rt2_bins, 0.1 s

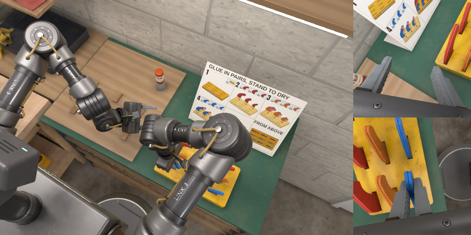R 398 -186 137, 1 -24 -97, -100 -5 1, 9. L 496 -27 220, 64 -46 -61, -77 -35 -54, 63. Base. Camera 160 -327 1116, 38 22 -90, 51 -86 1

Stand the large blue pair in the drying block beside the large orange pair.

0 128 129 124 127 128 128 238 134 146 125 127 133 134 109 128 128 128
